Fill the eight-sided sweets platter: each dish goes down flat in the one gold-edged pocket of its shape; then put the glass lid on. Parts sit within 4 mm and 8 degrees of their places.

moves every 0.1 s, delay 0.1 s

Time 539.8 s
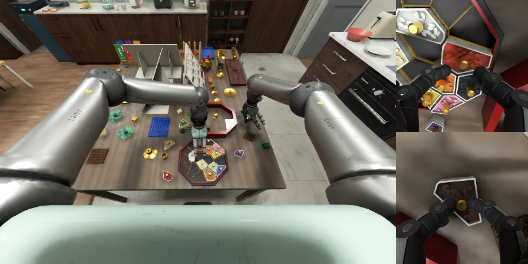C556 R581669395517598511567497426011t500485646i523603629m500513648r477603629e577563320 L499659343501600496495504600031t500525645i523410639m500477647r477409638e437555323 E500556

Rt500510495i500494505m500484492r500494505 L450484488500492500500i500490493r500494495
Rt500512494i500494505m500481491 L440496486500490500500r500496497e444493489
Ri500494505r500494505 L437500485500489500500i500497497
R499491498t500512495i500494505r500494505 L438499485500489500500r500496497
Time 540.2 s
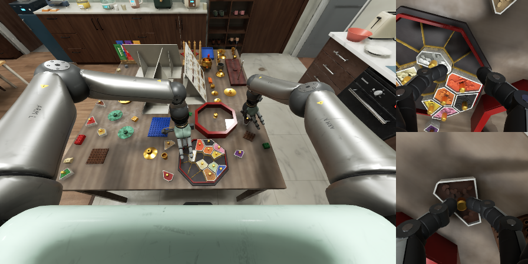C556 R582669394517598511567497426008t500486645i523598633m500512647r477598633e578563320 L478653338502600497482504598036t500527645i523399631m500474647r477403634e417549321 E500556

R500479498i500493505r500494505 L438499485500489500500i500497497r500496496
R499463497i500493504r500493505 L438500485500490501500r500496496
R497448494i500493504 L438500485500490501500i500496496
R486451484500501500500i500493504 L439499485500489500500i500496496r500498498
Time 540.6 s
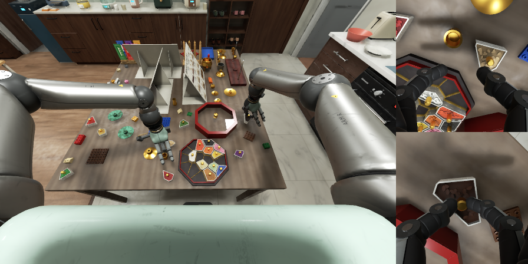C556 R581658394517598512567497426008t500486644i523590639m500512647r477591639e582557319 L451653332502600497466503594036t500527645i523400632m500474647r477402633e392549309 E500556

R470472469500502500500i500493504r500497502 L439499486500489500500
R458490458500502500500i500494503r500496502 L438500486500489500500
R454497455499503501500i500494503 L439500486500489501500r500498498
R454499455499503501500i500495503e498500500 L440500486500490501500e472496458
